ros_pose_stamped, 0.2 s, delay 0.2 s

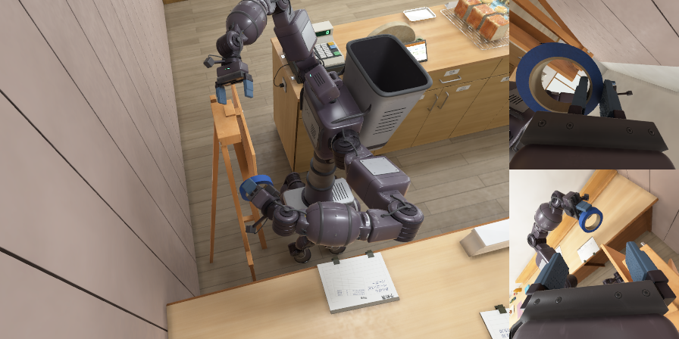R 458 114 1657, 12 83 -55, 82 -40 -42, 94. L 474 370 1509, 39 -90 -17, 48 4 88, 22. Camera 528 901 2378, -8 -56 -82, -97 23 -6
right_pose: {position: {x: 0.4581, y: 0.1141, z: 1.6571}, orientation: {x: -0.792, y: -0.383, z: -0.267, w: 0.394}}
right_gripper: {position: 0.0940}
left_pose: {position: {x: 0.4740, y: 0.3703, z: 1.5085}, orientation: {x: 0.693, y: 0.325, z: -0.020, w: 0.643}}
left_gripper: {position: 0.0223}

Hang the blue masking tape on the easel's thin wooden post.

right_pose: {position: {x: 0.4769, y: 0.1223, z: 1.6507}, orientation: {x: -0.830, y: -0.242, z: -0.251, w: 0.435}}
right_gripper: {position: 0.0556}
left_pose: {position: {x: 0.4901, y: 0.3283, z: 1.5745}, orientation: {x: 0.612, y: 0.315, z: -0.044, w: 0.724}}
left_gripper: {position: 0.0000}
